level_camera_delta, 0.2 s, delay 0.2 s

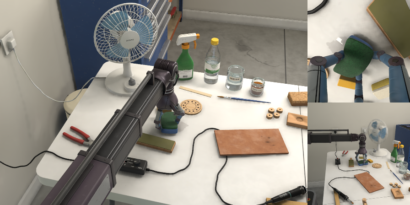R 29 966 1026, 1 100 0, -100 1 8, 62, tips 0 -41 146, 33 19 146, -32 19 146. Camera 1728, -1 65 76, 100 2 0

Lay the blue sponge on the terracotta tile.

R540500501500500500485t500505499i496497499m504497499
